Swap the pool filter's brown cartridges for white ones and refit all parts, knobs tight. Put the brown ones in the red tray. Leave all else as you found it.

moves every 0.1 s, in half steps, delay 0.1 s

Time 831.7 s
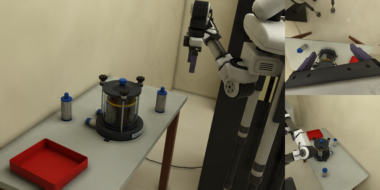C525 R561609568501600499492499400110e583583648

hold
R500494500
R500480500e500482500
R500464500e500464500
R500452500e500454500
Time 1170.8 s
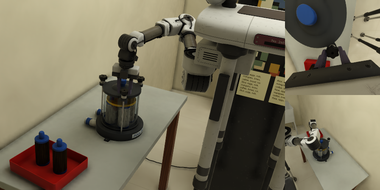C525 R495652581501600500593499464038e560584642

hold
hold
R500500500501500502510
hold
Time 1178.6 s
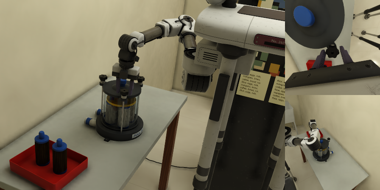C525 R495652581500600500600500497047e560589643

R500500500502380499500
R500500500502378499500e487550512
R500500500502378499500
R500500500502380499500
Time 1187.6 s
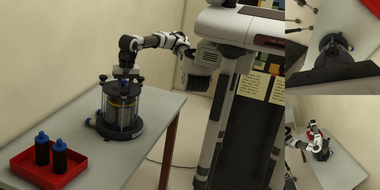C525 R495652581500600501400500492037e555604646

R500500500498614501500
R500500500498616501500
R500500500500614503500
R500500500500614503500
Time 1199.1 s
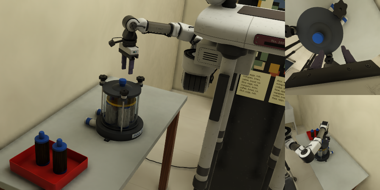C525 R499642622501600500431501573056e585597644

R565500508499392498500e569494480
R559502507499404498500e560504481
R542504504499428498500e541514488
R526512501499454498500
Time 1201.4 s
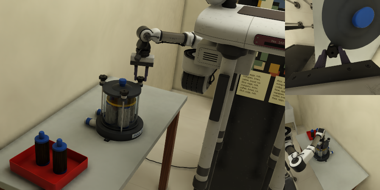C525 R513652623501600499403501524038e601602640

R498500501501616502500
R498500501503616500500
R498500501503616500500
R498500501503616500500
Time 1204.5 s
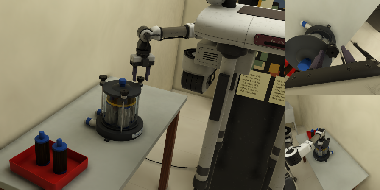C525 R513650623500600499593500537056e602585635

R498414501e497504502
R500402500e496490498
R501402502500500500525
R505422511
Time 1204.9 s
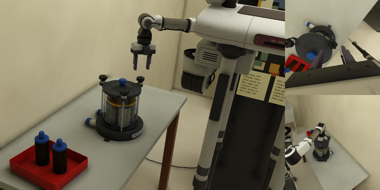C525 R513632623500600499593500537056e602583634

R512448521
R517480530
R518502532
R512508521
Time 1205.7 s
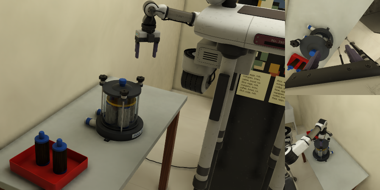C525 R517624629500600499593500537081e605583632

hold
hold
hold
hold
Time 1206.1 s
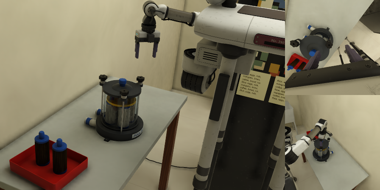C525 R517624629500600499593500537081e605583632

hold
hold
hold
hold
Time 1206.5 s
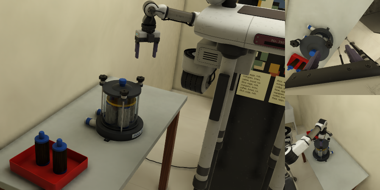C525 R517624629500600499593500537081e605583632

done
